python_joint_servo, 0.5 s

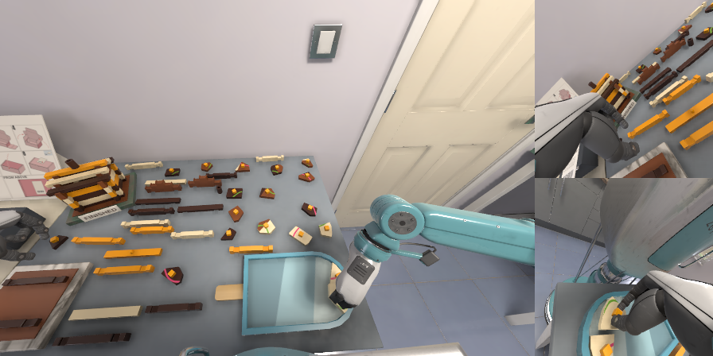R joints 56 64 -74 135 97 -72 -70, 232 -183 71, 0 0 -100, -67 74 0, 3, tips 15 33 125, 16 58 125, 7 44 69. L joints 29 120 -56 121 77 -15 34, 361 510 152, 0 0 -100, -100 -8 0, 18, tips 15 -24 124, 16 -69 125, 6 -44 75. Torso joints 295. Base. Head -4 46. Camera 153 -6 551, 69 -5 -72, -7 -100 0
right.servo_j([0.971, 1.122, -1.283, 2.357, 1.686, -1.251, -1.219])
right.gripper.move(0.003)
right.move_thumb(0.015, 0.033, 0.125)
right.move_index(0.016, 0.058, 0.125)
right.move_middle(0.007, 0.044, 0.069)
left.servo_j([0.505, 2.096, -0.978, 2.107, 1.339, -0.265, 0.588])
left.gripper.move(0.018)
left.move_thumb(0.015, -0.024, 0.124)
left.move_index(0.016, -0.069, 0.125)
left.move_middle(0.006, -0.044, 0.075)
torso.move(0.295)
base.move(0.000, 0.000, 0.000)
head.move(-0.071, 0.807)

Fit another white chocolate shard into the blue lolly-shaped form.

right.servo_j([0.929, 1.116, -1.304, 2.328, 1.636, -1.208, -1.226])
right.gripper.move(0.000)
right.move_thumb(0.016, 0.038, 0.123)
right.move_index(0.017, 0.053, 0.124)
right.move_middle(0.006, 0.044, 0.069)
left.move_index(0.015, -0.069, 0.125)
